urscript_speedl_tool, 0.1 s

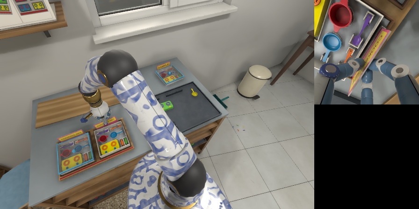R -283 701 427, 2 100 -3, -43 4 90, 4, tips 0 -12 147, 8 5 146, -7 5 146. Base. Camera 781, 0 79 61, 100 0 0

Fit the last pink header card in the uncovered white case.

speedl(in_tool([0.000, 0.000, 0.000, 0.00, 0.00, 0.00]), a=5)
rq_move(232)
set_thumb([0.000, -0.041, 0.001])
set_index([0.033, 0.012, 0.000])
set_middle([-0.035, 0.013, -0.001])
set_base([0.000, 0.000, 0.00])
